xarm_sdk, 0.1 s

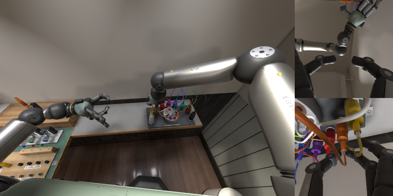R 604 -20 985, 51 -2 -86, 4 100 0, 8, tips 0 -14 145, 23 41 147, 0 12 146, -23 41 146. L 431 215 1145, 23 -97 5, 97 23 4, 30, tips 0 25 129, 23 -101 131, 0 -23 130, -23 -100 132. Base. Camera 135 9 1512, 69 6 -72, 8 -100 0
right.set_servo_cartesian([604.0, -19.7, 984.9, 180.0, 30.5, 177.5])
right.set_gripper_position(54)
right.move_thumb(0.0, -14.0, 144.7)
right.move_index(23.0, 41.0, 146.8)
right.move_middle(0.0, 11.7, 146.1)
right.move_ring(-23.0, 40.6, 146.4)
left.set_servo_cartesian([430.6, 215.1, 1144.6, 38.4, 86.6, -38.1])
left.set_gripper_position(201)
left.move_thumb(0.0, 24.8, 128.8)
left.move_index(23.0, -100.9, 130.8)
left.move_middle(0.0, -22.7, 130.1)
left.move_ring(-23.0, -99.6, 131.9)
base.move(0.0, 0.0, 0.0)

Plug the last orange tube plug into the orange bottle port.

right.set_servo_cartesian([603.9, -19.7, 984.7, 180.0, 30.5, 177.5])
right.set_gripper_position(0)
right.move_thumb(0.0, -9.6, 144.7)
right.move_index(23.0, 40.6, 146.7)
right.move_middle(0.0, 6.4, 145.2)
right.move_ring(-23.0, 40.5, 146.5)
left.set_servo_cartesian([430.8, 215.1, 1144.5, 38.5, 86.6, -38.1])
left.move_thumb(0.0, 25.3, 128.6)
left.move_index(23.0, -103.1, 128.6)
left.move_middle(0.0, -22.8, 130.0)
left.move_ring(-23.0, -103.8, 127.8)
base.move(0.0, 0.1, 0.0)
